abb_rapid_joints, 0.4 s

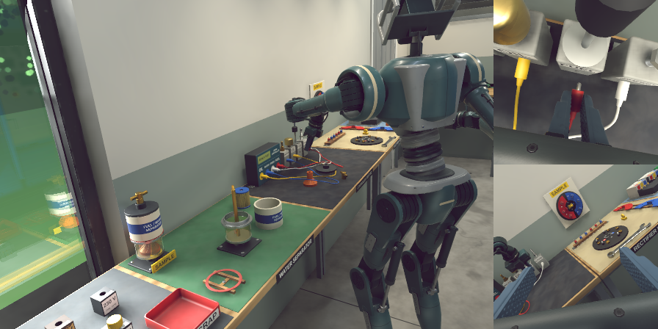R joints -50 -1 46 139 110 -46 125, 279 -341 188, 96 26 -7, 22 -91 -34, 110. L joints 75 15 -89 67 -123 82 -88, 596 109 63, 28 21 -94, 59 -81 0, 14. Torso joints 465. Base. Camera -951 955 567, 90 -30 -31, -34 -93 -10
T_ROB_R: MoveAbsJ [-49.7,-0.6,46.3,139.1,109.7,-45.7,125.4], vmax, fine, tool0;
T_ROB_R: g_MoveTo 110.0;
T_ROB_L: MoveAbsJ [74.6,15.2,-89.2,67.3,-123.1,81.6,-88.0], vmax, fine, tool0;
T_ROB_L: g_MoveTo 13.5;
Set_torso [464.9];
Set_base [0.0,0.0,0.0];

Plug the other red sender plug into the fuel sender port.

T_ROB_L: MoveAbsJ [73.3,15.3,-89.8,66.1,-123.8,79.5,-88.3], vmax, fine, tool0;
T_ROB_L: g_MoveTo 0.4;
